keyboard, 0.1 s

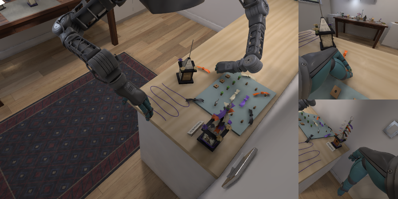R -42 596 428, 0 100 -1, 90 0 -43, 96, tips 15 -12 123, 21 106 124, 4 106 125, -13 107 122. L 442 778 859, 11 80 59, 99 -7 -10, 1, tips 15 -35 125, 16 -59 126, 6 -44 71, -10 -40 63. Base. Camera 1612, 1 79 62, 100 -1 0

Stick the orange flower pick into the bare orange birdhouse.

L> a5 r2 s3 k5 e1 j3 x1
